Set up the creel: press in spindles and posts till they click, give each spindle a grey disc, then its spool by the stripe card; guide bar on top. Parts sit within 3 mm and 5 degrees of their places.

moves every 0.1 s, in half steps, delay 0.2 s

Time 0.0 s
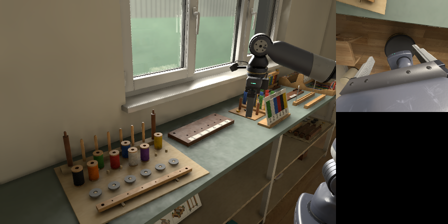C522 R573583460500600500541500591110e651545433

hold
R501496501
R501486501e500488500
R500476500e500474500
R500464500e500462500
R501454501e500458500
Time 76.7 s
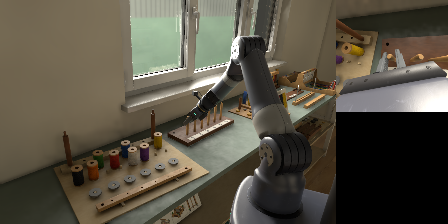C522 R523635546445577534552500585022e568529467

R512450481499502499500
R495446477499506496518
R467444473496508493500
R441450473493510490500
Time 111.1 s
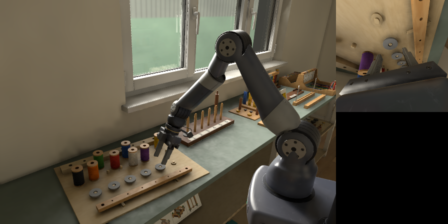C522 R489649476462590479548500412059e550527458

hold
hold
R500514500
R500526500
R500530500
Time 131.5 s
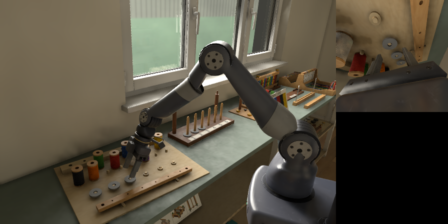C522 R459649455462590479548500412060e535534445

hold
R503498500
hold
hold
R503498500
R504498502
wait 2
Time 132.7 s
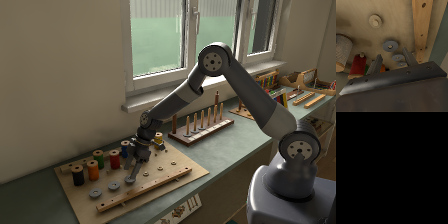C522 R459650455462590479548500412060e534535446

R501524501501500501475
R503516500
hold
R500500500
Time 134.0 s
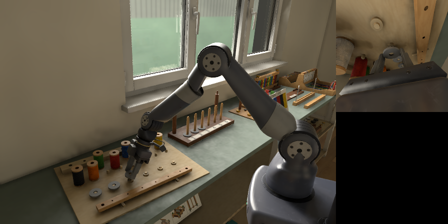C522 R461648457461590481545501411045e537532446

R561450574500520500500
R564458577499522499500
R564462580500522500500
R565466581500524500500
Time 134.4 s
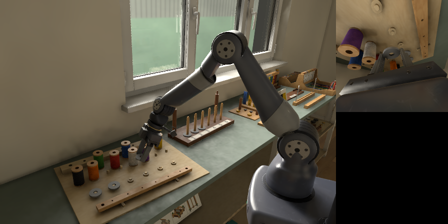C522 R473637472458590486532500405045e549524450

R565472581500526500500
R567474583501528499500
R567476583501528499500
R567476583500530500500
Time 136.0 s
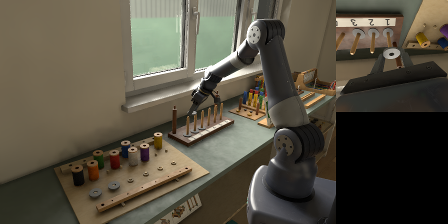C522 R533619546463590523448500415045e580518468

R569494583501522499500
R568496582501522499500
R565500579501518501500
R559506568501514501500
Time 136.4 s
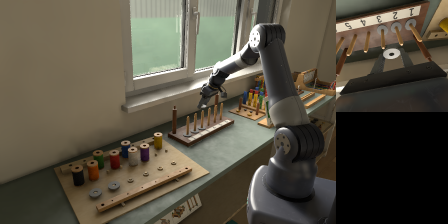C522 R548618564468590529434500425045e585523476

R544516550501510499500
R523524528501508499500
R511526512
R504524502
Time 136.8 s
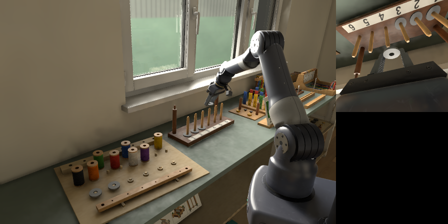C522 R557621576470590532428500431045e588528484

R501514499
hold
hold
hold
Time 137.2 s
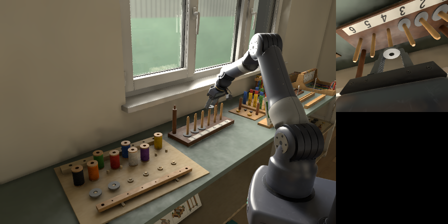C522 R558625576470590532427500431045e588530485

R499498499
hold
R497498497
R497498497
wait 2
R500508497
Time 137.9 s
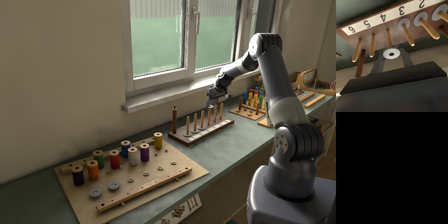C522 R557625576470590532427500431045e588530485

R500520497
R501536499501500501500
R501550499
R499568499
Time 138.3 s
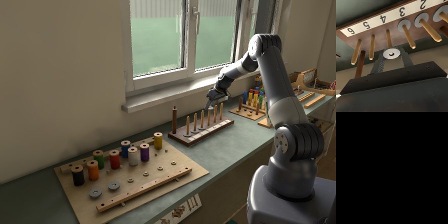C522 R558629576470590532427500431045e587531486

R499578499
R499576499
R500562500
R499544499
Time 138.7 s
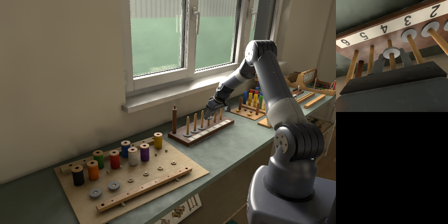C522 R558645576470590532427500432045e586539492

R499524499500500500510
R499510499500500500507
hold
R501498499
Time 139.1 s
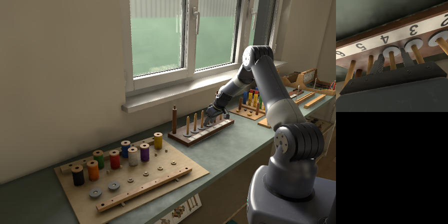C522 R557652576470590532427500431052e586543495

R501498499
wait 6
R501498499
hold
hold
R501498499
hold
R501496499
R504482493
R510466488
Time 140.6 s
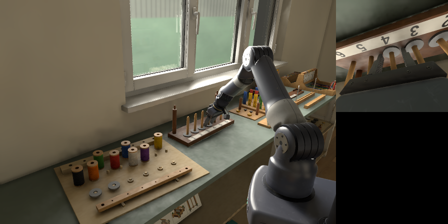C522 R558652576470590532427500431052e586542495

R513454485
R513448482
R512442475500496500500
R508438468500494500500
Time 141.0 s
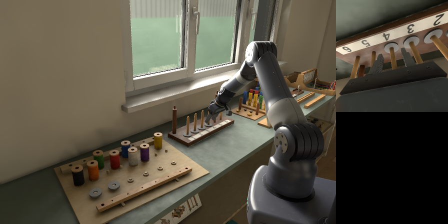C522 R560643573470590532427500431052e588536490

R496436449500492500500
R483436429500488500500
R467448415500484500500
R455464408499484501500
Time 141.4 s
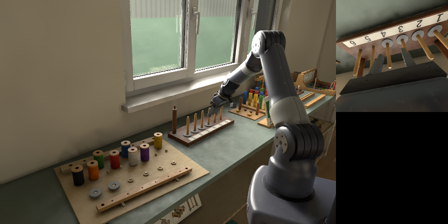C522 R559629563468589531432501427052e589524479

R444474405497482500500
R438482407499480499507
R437490409500478500500
R435496410500478500500
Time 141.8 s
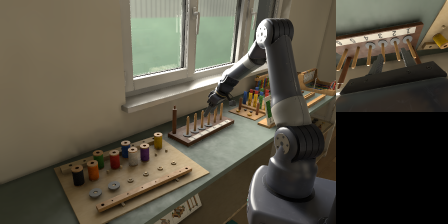C522 R548623542464590526442501418054e586515466

R432498413499478501500
R428502414499476501500
R427504413500476500500
R426506415500476500500
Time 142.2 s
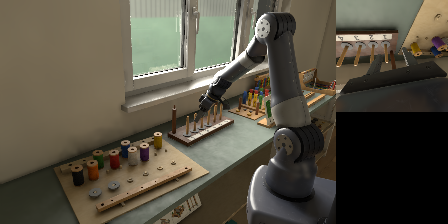C522 R532623523460590519457500410059e582511457

R425506417499474501500
R423510418499474501500
R425512420500474500500
R423512421500474500500
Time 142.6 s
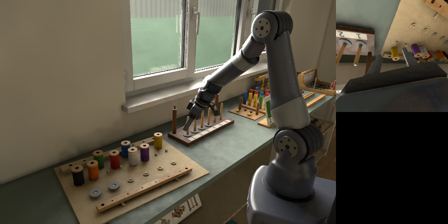C522 R516624505457590512475501403059e576511451

R422512422499476501500
R422514422499476501500
R420516424499474501500
R419516425500476500500
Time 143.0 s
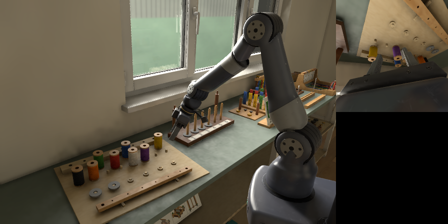C522 R498628488456590503494501400059e567513448

R419518428500478500500
R420518429499476501500
R419520431499478501500
R417520432499480501500
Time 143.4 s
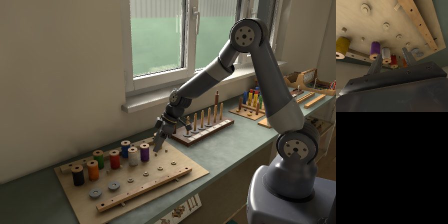C522 R480632472457590495512500401059e556517445

R417522432500480500500
R417524435500482500500
R416528436499484501500
R420530441499486501500
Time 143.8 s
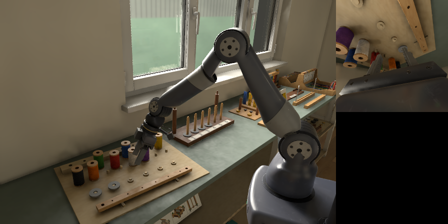C522 R461637457458590489527500404059e543525442

R432534451499488501500
R449534463501492501500
R472534482501496501500
R492530494499498501500
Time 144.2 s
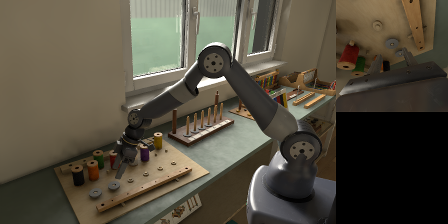C522 R446645446460590485535500406059e531536438

R500518500
hold
hold
R504498502
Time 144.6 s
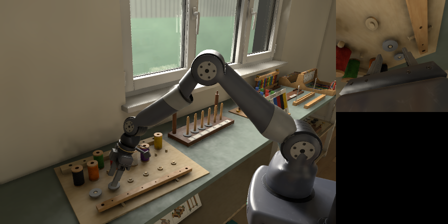C522 R445649445459590484536500407059e529539438

hold
R503506500
R501518499
R501528499
R501528501
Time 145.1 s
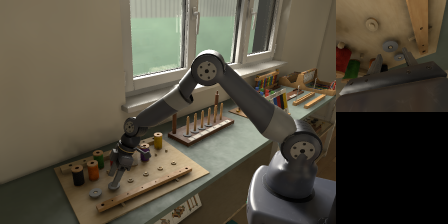C522 R445652445459590484536500407059e528540438

R501520501501500501475
R503510500
R503502500500500500500
hold
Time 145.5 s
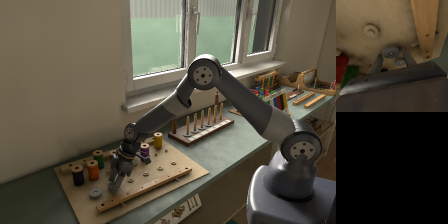C522 R445657445459590485536501407047e526543439

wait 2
R503498500500500500490
hold
R501490499
R503478500
R507462507500502500500
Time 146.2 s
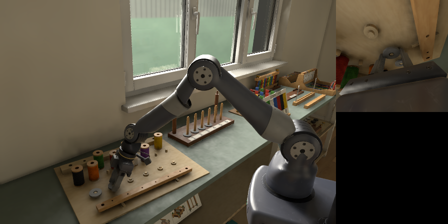C522 R445656445459590485536500407044e526543439

R518448519500504500500
R534442537500508500500
R552442558500512500500
R563450573500514500500
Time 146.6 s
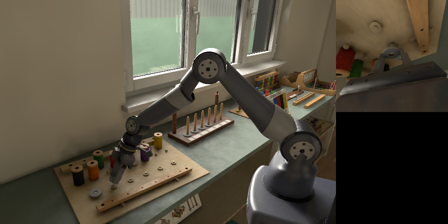C522 R448646449459590486533500406044e532535440

R567458577500514500500
R571464579500516500500
R572468580500518500500
R572472583500520500500
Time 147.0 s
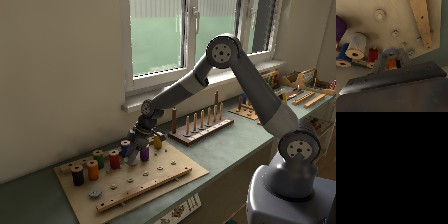C522 R463636466457590490522500402044e544526445

R571474582500520500500
R572476583501520499500
R572478583501522499500
R572480583500522500500
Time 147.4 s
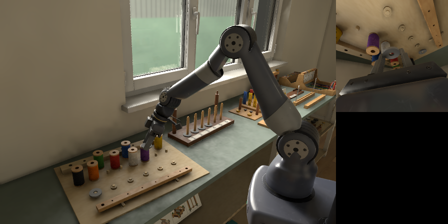C522 R478631484456590497507500400044e555520451

R572480583500522500500
R574480585500524500500
R572482583501524499500
R574482585501524499500
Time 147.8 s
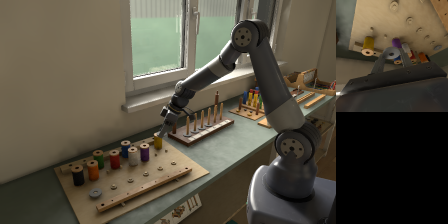C522 R494627502456590504490500401044e564517455

R574484585500526500500
R575486583500526500500
R574486585501524499500
R572486583501524499500
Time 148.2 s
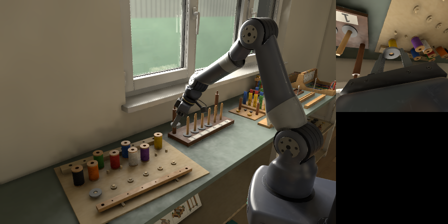C522 R510623521458590513471500404044e572516460

R572486583500524500500
R575488583500522500500
R575488583500522500500
R574488585501522499500
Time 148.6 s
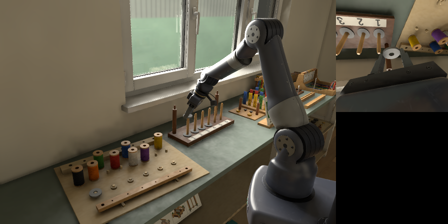C522 R527620539461590520455500411044e578517466

R574490585501520499500
R575492583500520500500
R575492583500520500500
R572494583501518499500
